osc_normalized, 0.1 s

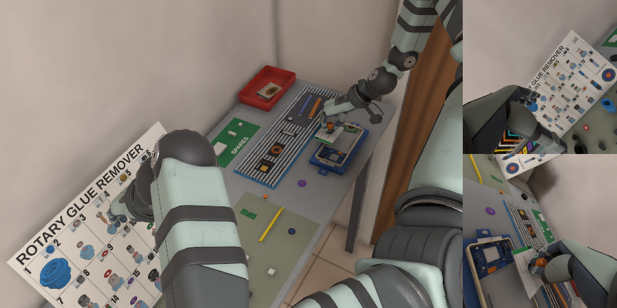R 402 -319 65, 10 -1 -99, 93 34 9, 0, tips 13 36 104, 21 48 105, 6 44 104, -8 36 47. L 468 292 330, 0 0 -100, -100 0 0, 81, tips 13 10 103, 18 -89 104, 3 -89 105, -11 -90 102. Base. Camera 90 513 879, 45 -54 -71, -83 -54 -11

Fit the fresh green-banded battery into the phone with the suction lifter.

[-0.054, -0.031, -0.020, -0.004, -0.006, 0.013, 0.99, 0.000, 0.000, 0.000, 0.000, 0.000, 0.000, 0.000, 0.000, 0.000, 0.000, 0.000, 0.000, 0.000, 0.000, 0.000, 0.000, 0.000, 0.000, -1.00, 0.000, 0.000, 0.000, 0.000, 0.000, 0.000, 0.000, 0.000, 0.000, 0.000, 0.000, 0.000, 0.000, 0.000, 0.000]
